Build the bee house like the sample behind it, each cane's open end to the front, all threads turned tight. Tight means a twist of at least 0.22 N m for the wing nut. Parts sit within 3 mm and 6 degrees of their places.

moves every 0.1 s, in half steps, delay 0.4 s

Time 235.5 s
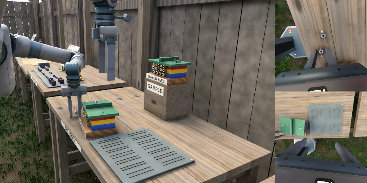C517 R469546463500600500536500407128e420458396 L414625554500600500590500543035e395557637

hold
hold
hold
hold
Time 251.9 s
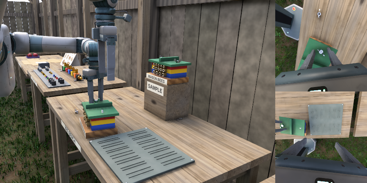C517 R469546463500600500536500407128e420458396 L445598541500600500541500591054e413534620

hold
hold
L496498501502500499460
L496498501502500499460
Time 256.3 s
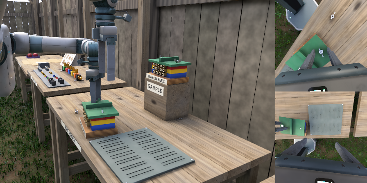C517 R469546463500600500536500407128e420458396 L445598541500600500507500600054e413535619

L497498502500500500460
L497498502500500500460
L497498500500500500462
hold
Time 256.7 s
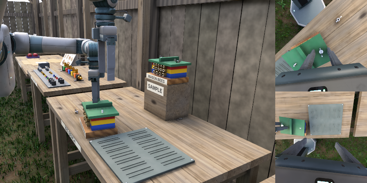C517 R469546463500600500536500407128e420458396 L445598541500600500500500600054e413535619

L497498500500502500500
L497498500500538500500
L498498501500584500500
L498498501500624500500
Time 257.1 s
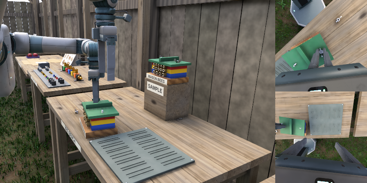C517 R469546463500600500536500407128e420458396 L445598541500600500500500600017e413535619

L498498501500642500500
L498498501500650500500
L498498501500652500500
L498498501500652500500
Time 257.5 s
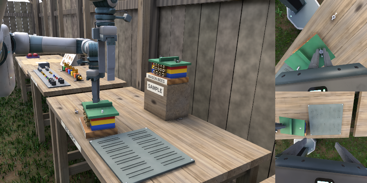C517 R469546463500600500536500407128e420458396 L445598541500600500534500594017e413534619

L498498501500652500500e502486499
L498498501500652500500
L498498501500652500500
L498498501500652500500
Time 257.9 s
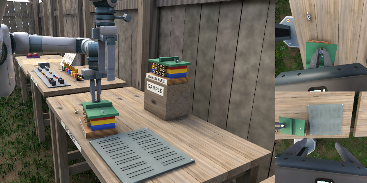C517 R469546463500600500536500407128e420458396 L445598541500600500592500538017e413533620

L498498501500654500500
L498498501500654500500
L498498501500654500500
L498498501500642500500
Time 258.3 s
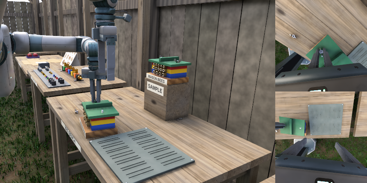C517 R469546463500600500536500407128e420458396 L445598541500600500590500457017e413531620

L498498501500600500500
L498498501500546500537
L498498501500472500500
L498498501500412500500
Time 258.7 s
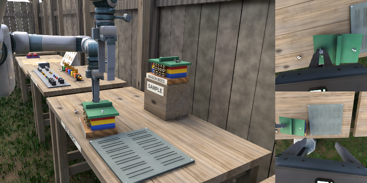C517 R469546463500600500536500407128e420458396 L445598541500600500528500404017e413531620

L496498501500374500500
L496498501500358500500
L497498500500354500500
L498498501500352500500e500502500
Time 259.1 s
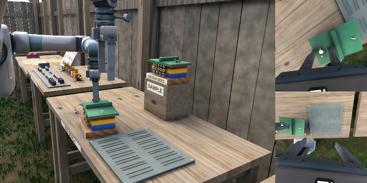C517 R469546463500600500536500407128e420458396 L445598541500600500525500403054e413531620

L498498501500352500500
L497498502500352500500
L497498502499352498500
L496498501499352498500
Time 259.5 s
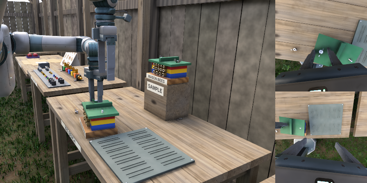C517 R469546463500600500536500407128e420458396 L445598541500600500586500450054e413532620

L497498500500352500500
L497498500500352500500
L498498501500352500500
L498498501500352500500
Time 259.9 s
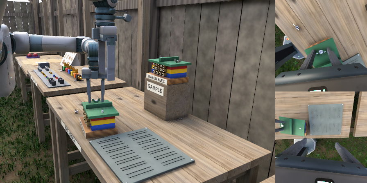C517 R469546463500600500536500407128e420458396 L445598541500600500596500529054e413532620

L498498501500352500500
L497498502500362500500
L496498501500402500500
hold
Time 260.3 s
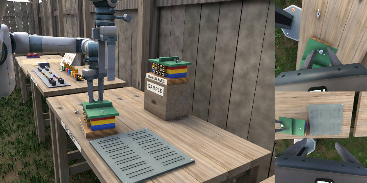C517 R469546462500600500536500407128e420458396 L445598541500600500544500590054e413534620

hold
hold
hold
L498498501500500500460
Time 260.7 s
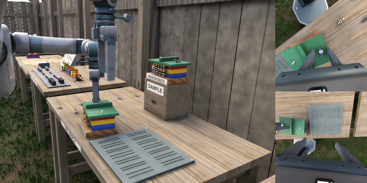C517 R469546463500600500536500407128e420458396 L445598541500600500484500599054e413535620

L498498501500500500460
L498498501500500500460
L498498501500500500489
hold
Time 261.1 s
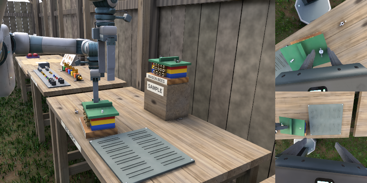C517 R469546463500600500536500407128e420458396 L445598541500600500482500598049e413535620

L498498501502528499500
L498498501500574500500
L498498501500616500500e502490499
L498498501500640500500
L498498501500648500500
